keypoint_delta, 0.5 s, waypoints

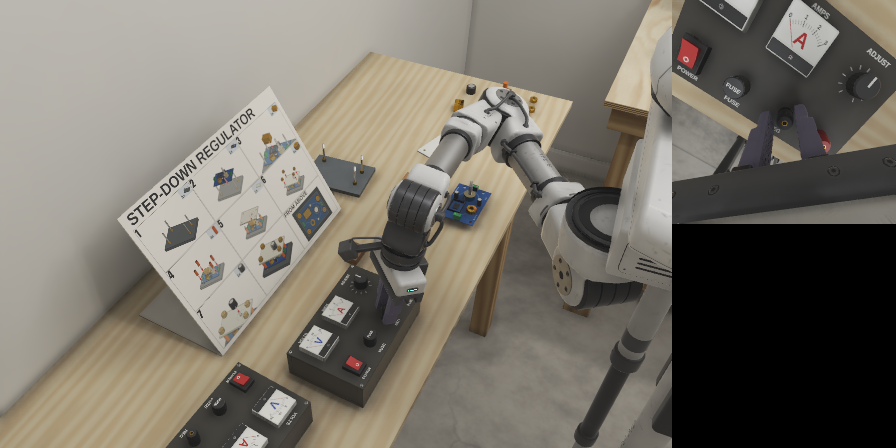R 53 845 666, -16 99 -5, -30 0 95, 24. Base. Camera 930, -3 70 72, 100 4 0

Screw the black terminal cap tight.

R480500494523504534554504490
